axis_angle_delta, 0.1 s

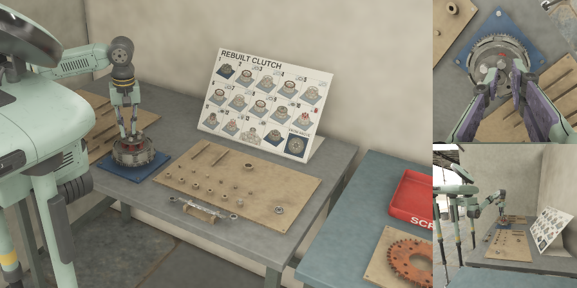R 526 89 134, 0 0 -100, -78 63 0, 19. Base. Camera -301 -855 856, 68 50 -53, 61 -79 3

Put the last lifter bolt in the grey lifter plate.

position: 0.8 -4.9 0.0; rotation: 0.00 0.00 1.00 1.0; gripper: 2.1
